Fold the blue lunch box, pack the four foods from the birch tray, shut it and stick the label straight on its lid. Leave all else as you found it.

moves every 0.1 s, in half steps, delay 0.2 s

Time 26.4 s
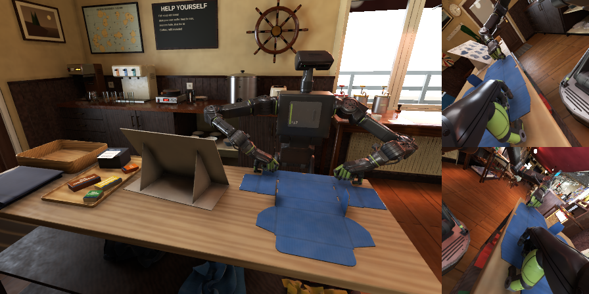C521 R555628493516599495595483474031t516515607i516578608m506544575r490540566l479539559e487570562 L635628469484599505595517474030t516485607i516422607m506456574r490460566l479461560e720601504

R514504499501500498500t499504499e502504492 Lt500496499
R512504500t499506498 Lt500494498
Rt498507498 L489506507
Rt498508498 Lt499493498
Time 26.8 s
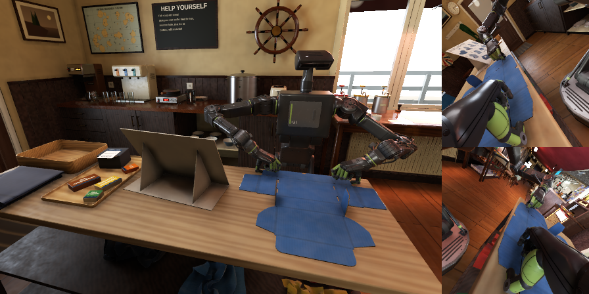C521 R556627492515599495595484473035t517511608i516578608m506544575r490540566l479539559e487569561 L634628469484599504595516474034t516488608i516422607m506456574r490460566l479461560e719602504

R512494500t498509497 L486496508t499492498
R514478499 L486482508
R515462497t498510496 L484464507t499491496
R519452499t497510495 L483450509t498490495
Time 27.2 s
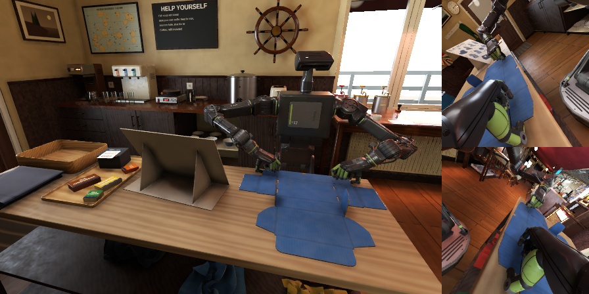C521 R556626492515599496595484473034t517512609i516578608m506544575r490540566l479539559e487569561 L634627469485599504595516474034t517488609i516422607m506456574r490460566l479461560e719601504

R519458499t497511494 L482458511t498489494
R516474500 L485474510t498490494
R501496503 L500496504t498492496
R474514508 L524516495
